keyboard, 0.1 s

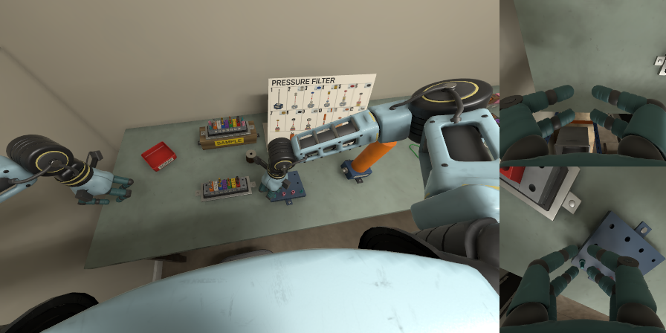R 82 572 252, 0 100 0, 70 0 72, 12, tips 19 -14 131, 19 14 131, -19 14 131, -19 -14 131. L -405 486 189, 0 100 0, 98 0 19, 20, tips 19 18 109, 19 -18 109, -19 -18 109, -19 18 109. Base. Head -11 58. Camera 623, 0 85 52, 100 0 0

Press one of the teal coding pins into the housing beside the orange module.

R> f3 L> x1
